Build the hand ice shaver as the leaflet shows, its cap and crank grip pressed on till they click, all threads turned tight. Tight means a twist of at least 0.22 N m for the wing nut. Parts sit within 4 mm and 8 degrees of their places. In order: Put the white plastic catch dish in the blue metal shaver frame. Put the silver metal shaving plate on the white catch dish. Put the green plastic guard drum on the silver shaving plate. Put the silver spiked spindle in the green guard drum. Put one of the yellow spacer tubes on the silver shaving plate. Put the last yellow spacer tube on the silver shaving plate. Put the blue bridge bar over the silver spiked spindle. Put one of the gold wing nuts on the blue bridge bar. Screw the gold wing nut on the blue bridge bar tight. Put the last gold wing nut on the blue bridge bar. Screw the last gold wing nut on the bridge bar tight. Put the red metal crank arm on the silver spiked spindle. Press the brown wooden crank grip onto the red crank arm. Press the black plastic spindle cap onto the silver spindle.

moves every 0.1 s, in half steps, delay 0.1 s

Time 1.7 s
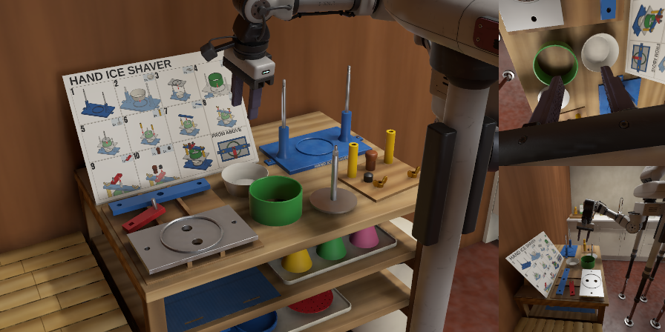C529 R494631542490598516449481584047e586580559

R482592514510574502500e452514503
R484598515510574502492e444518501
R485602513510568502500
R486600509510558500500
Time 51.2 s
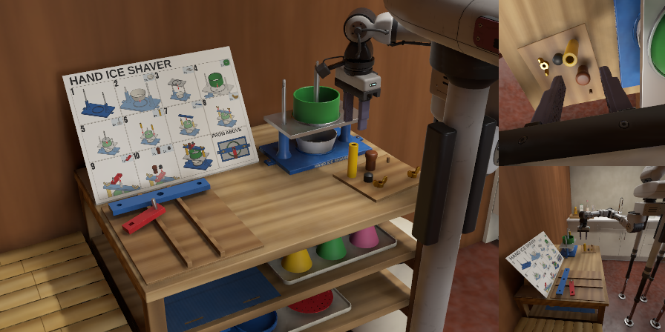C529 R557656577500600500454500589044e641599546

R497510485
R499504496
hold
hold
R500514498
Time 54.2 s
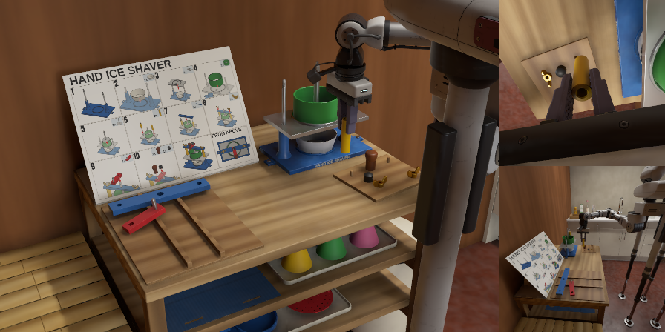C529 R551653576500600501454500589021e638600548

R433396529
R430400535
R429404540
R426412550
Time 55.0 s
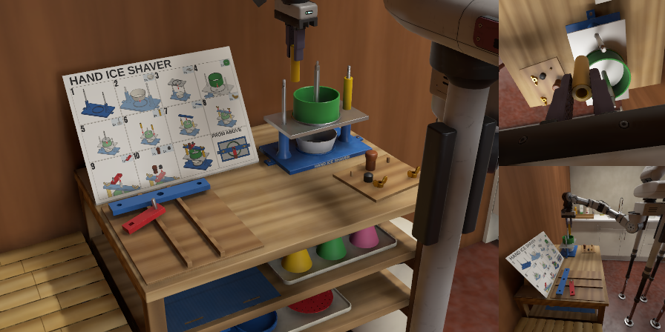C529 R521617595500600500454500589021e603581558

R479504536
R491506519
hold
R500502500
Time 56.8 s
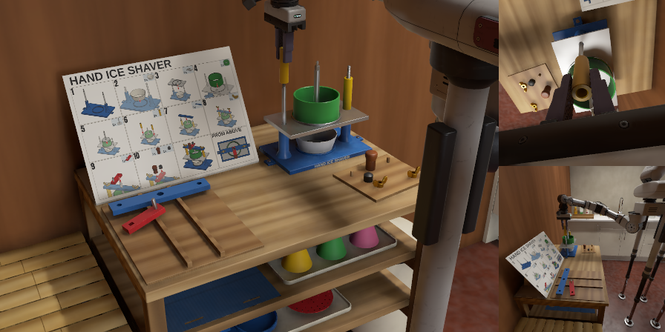C529 R517621601499600501454499589021e595584560

R500512500
R500526500
R500544500
R498554500
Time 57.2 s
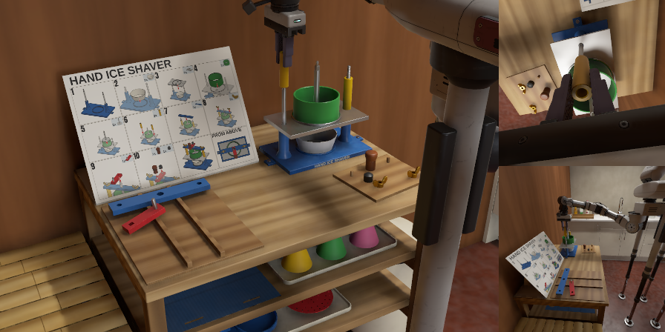C529 R517625601499600501454499589021e596585561

R498562501
R500564500
R500564500
R498562500
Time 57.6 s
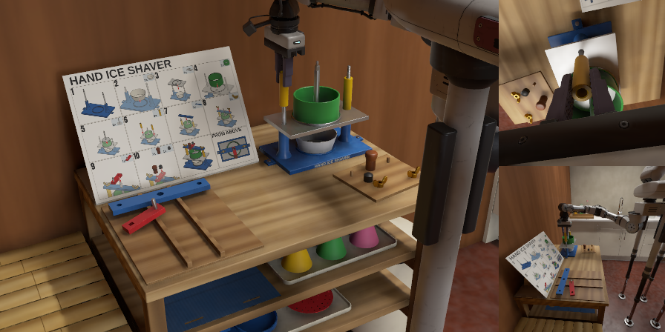C529 R517638601499600501454499589021e598591562

R498550500
R500536500
R500524500
R500516500500500500515
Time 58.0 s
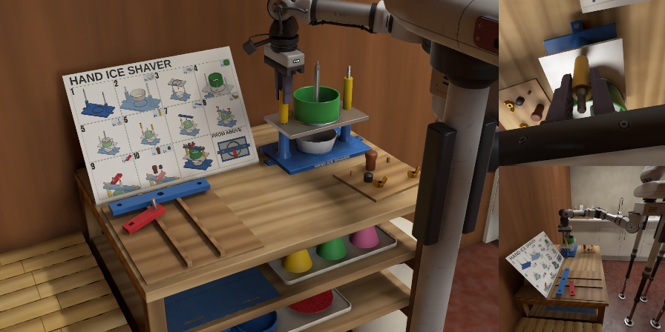C529 R517647601499600501454499589021e599596563

hold
hold
hold
hold
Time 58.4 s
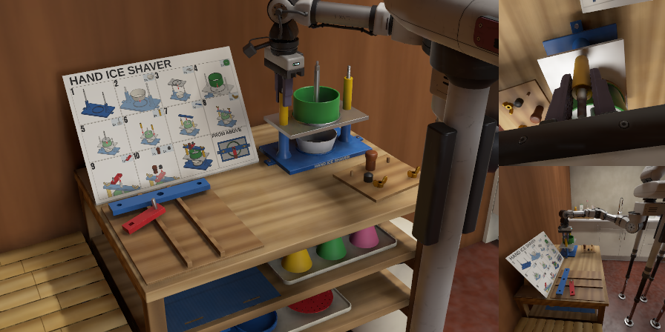C529 R517649601499600501454499589029e599596563

hold
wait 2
R500486500
R500468500
R500438500
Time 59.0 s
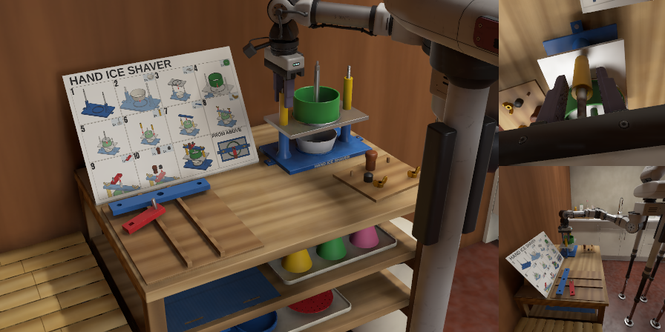C529 R517649601499600501454499589036e599596563

R500414500
R500400500
R499400498500500500504
R485424486
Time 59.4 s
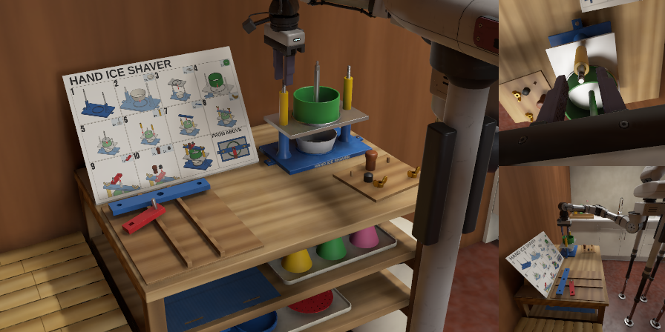C529 R517632601499600501454499589036e597588562

R465456473
R441494455
R419524442
R409548433
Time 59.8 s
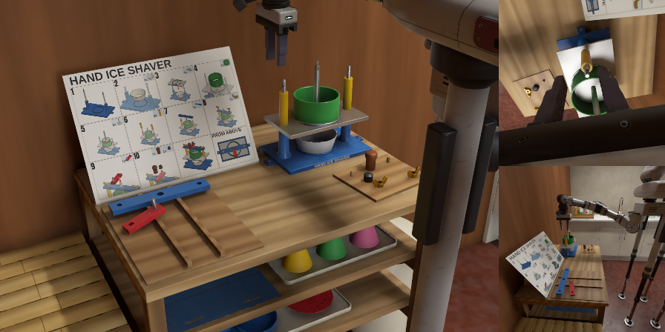C529 R510621596499600501454499589040e591583560

R405560432500500500505
R408566430
R408568430
R409572433
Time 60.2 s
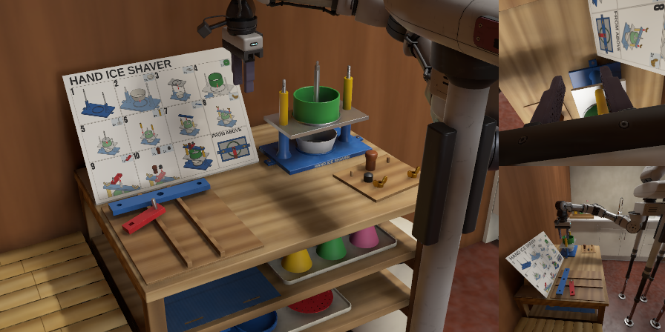C529 R491633582499600501454499589045e578587561

R411574433498500500505
R411572433
R411572433500498500500
R411574433
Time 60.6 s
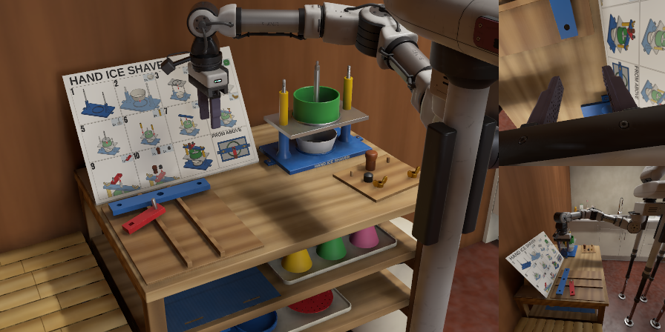C529 R472648568500600500454500589050e561594560

R413572436
R420564440
R430552448
R450532461
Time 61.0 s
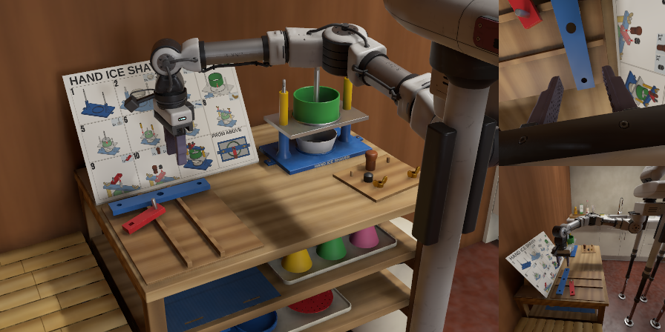C529 R455661556500600500453500588050e543602554

R467518476
R484506490
hold
R500500500500500500500
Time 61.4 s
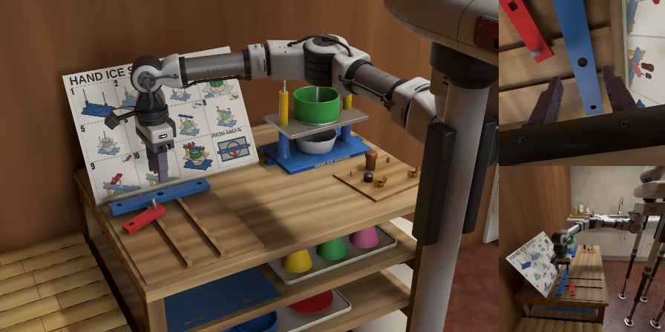C529 R446667548500600500453500588050e536605550

hold
R500502500500500500504
R500516500
R500532502500500500510
R498554501
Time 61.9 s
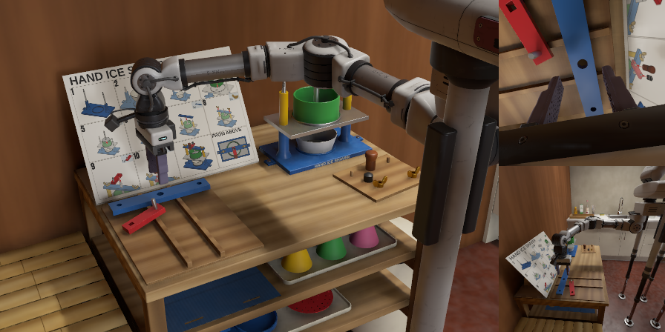C529 R445669549499600500453500588050e535605550

R498564500500502498500
R500558500
R500542500
R500522500
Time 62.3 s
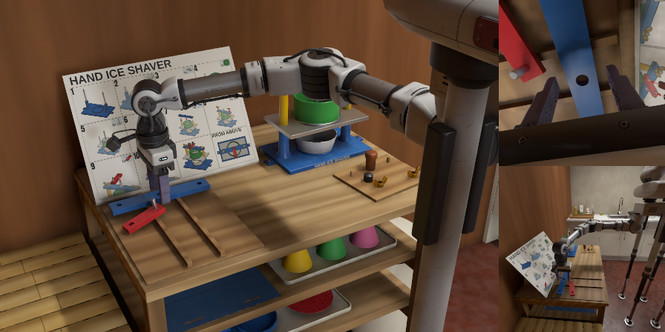C529 R445681549501600500454500589060e534611549

R500508500
hold
R500500500500500500460
R500500500500500500460
R500500500500500500460
hold
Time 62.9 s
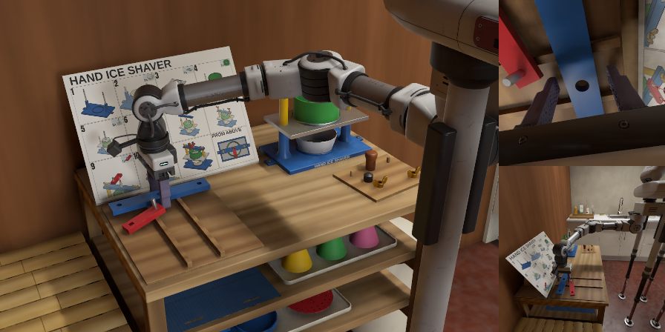C529 R445683549500600500454500589060e534613549

R500500500500500500460
R500500500500500500463
hold
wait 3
R500486500
